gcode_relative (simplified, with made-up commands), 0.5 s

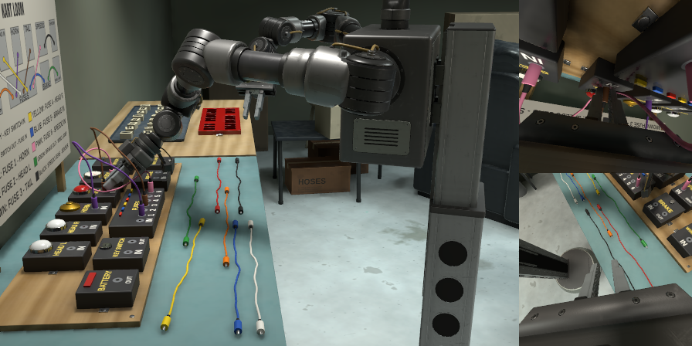R 459 -188 181, -4 64 -77, 100 6 0, 23. L 712 177 63, 58 51 -64, -66 75 1, 11. Base. Camera -104 1410 536, 31 -90 -30, -95 -32 -1

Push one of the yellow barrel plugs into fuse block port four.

T2 G91 G1 X-0.5 Y-0.3 Z0.8 A0.2 B-0.3 C0.0 S26.2
